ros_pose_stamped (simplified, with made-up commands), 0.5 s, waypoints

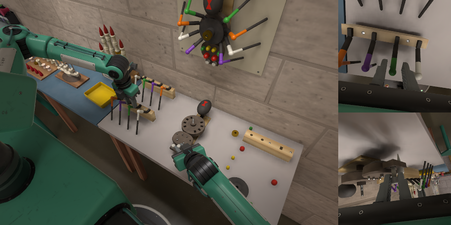R 443 -70 78, 41 71 -57, -86 51 0, 14. L 500 220 125, 4 0 -100, -1 -100 0, 30. Base. Camera 103 -323 801, 50 41 -76, 56 -82 -8
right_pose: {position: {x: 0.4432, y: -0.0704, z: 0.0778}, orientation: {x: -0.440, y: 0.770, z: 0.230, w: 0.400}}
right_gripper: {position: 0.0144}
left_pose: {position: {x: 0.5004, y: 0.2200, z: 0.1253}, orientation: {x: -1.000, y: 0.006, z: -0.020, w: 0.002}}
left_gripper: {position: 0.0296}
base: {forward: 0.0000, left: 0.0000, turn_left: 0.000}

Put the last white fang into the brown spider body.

right_pose: {position: {x: 0.4431, y: -0.0710, z: 0.0625}, orientation: {x: -0.440, y: 0.771, z: 0.229, w: 0.399}}
right_gripper: {position: 0.0000}
left_pose: {position: {x: 0.5011, y: 0.2200, z: 0.1248}, orientation: {x: -1.000, y: 0.003, z: -0.021, w: 0.001}}
base: {forward: 0.0008, left: 0.0003, turn_left: 0.001}
